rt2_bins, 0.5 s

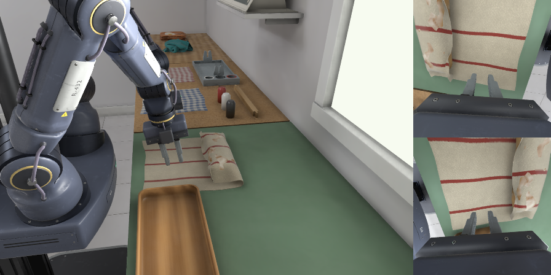R 352 -36 68, 17 0 -98, 98 -1 17, 26. L 354 142 68, 17 0 -99, -99 1 -17, 26. Base. Camera 320 -768 538, 15 86 -48, 99 -16 1

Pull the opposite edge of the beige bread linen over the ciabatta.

0 72 128 92 128 158 128 194 70 130 92 128 158 128 194 128 128 128
